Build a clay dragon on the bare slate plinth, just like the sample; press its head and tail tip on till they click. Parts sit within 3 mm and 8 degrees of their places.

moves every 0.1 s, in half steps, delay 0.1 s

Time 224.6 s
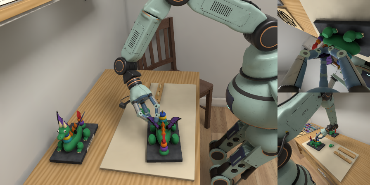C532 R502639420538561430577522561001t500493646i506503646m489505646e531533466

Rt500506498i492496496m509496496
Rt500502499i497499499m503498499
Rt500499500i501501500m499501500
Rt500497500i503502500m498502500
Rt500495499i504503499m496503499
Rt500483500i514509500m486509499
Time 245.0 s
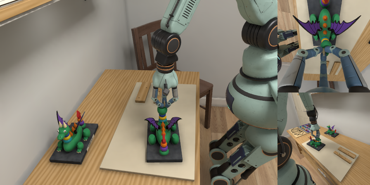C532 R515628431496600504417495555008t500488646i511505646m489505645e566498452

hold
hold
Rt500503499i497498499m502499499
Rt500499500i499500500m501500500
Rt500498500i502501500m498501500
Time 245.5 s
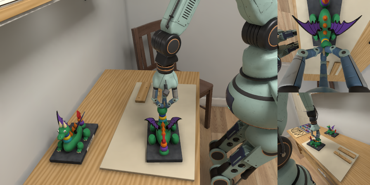C532 R515628431496600504417494555009t500488646i511506646m489506646e566498452

Rt500496500i504502500m496502500
hold
Ri502501500m498501500
hold
hold
R500494500
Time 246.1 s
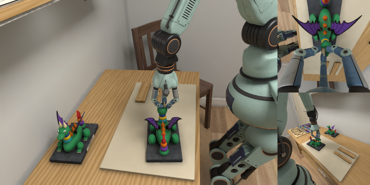C532 R515628431496600504417494555016t500484646i514507646m486507646e566498452

R500480500
R500466503500502500500t500499500
R500458506500504500500i501501501m499501501
R498460524500506500500t500499500
R496474551499510499500
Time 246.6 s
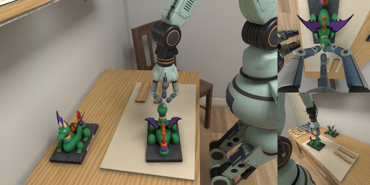C532 R515619433496600504418494558018t500483646i515508646m485508646e572494456

R497494578497516500500i501501500m499501500
R496512602497524500500
R497526615499530499500
R498536616499534499500
R498544613499536499500
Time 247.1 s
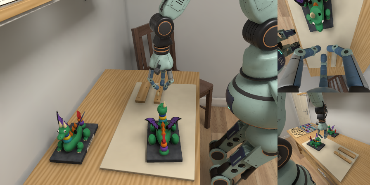C532 R514623460498600502434497575020t500482646i516509646m484509646e570494465

R495550610499538499500
R495558610499536499500
R497564606500534500500
R497566595501530499500
R497568578501524499500
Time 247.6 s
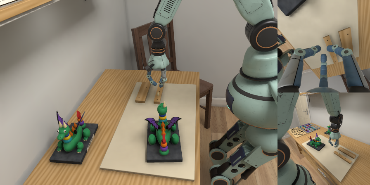C532 R513641491500600500464500593020t500482646i516509646m484509646e558503478

R498562558500518500500
R499550534500510500500
R501532513503504500500
R500514503501502501500
hold
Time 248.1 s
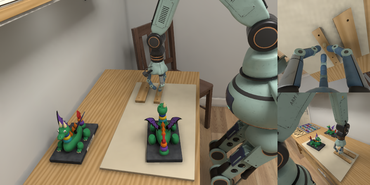C532 R513650497500600500470500595020t500482646i516509646m484509646e551511484

hold
hold
hold
R497518500
R496536501501500499500
R496540501
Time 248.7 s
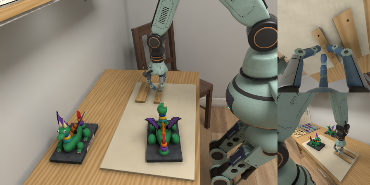C532 R512653497500600500470500595020t500482646i516509646m484509646e548514485

R500532500
R501518499
hold
hold
Rt500504500i496498500m504498500
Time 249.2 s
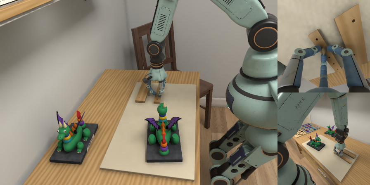C532 R512658497500600500470500595020t500483646i516509646m484509646e545517486

hold
Rt500504500i496498500
Rt500504500i500500499m504498500
Rt500504500m504498500
Rt500504500m504498500
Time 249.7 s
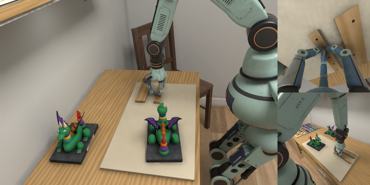C532 R512658497500600500470500595012t500488647i515509647m489506647e545516486

Rt500501500i496497499m502499499
Rt500504497i492495497m506496496
Rt500507496i489494495m509494494
Rt500508496m510494494
Rt500506497i493496496m507495495
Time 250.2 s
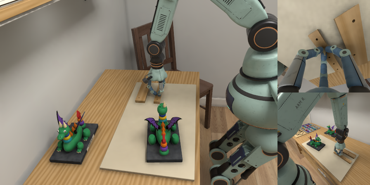C532 R512658497500600500470500595007t500490646i512507646m491506646e545517486

hold
Rm507495496
Ri492496496
hold
hold
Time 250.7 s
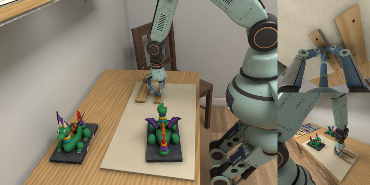C532 R512658497500600500470500595007t500490646i512507646m490505646e545517486

R499494501m508494495
R499486501t500507497i492495496m509494495
R499480501
R500478497
R499464482500498500500
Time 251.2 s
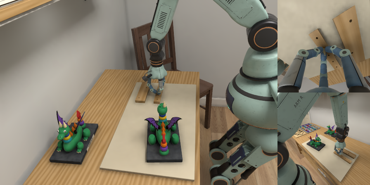C532 R512654497500600500470500595007t500490646i512507646m490505646e548514485

R498448460500496500500
R500434431501492501500
R500428405503490503500
R499426392503488503500
R499430387501486501500
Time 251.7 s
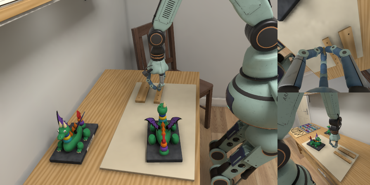C532 R512637477498600502463497593007t500490646i512507646m490505646e560501472

R499434384500484503500
R499436381501484504500
R499442381503486503500
R499448381501488501500
R499460392500490500500
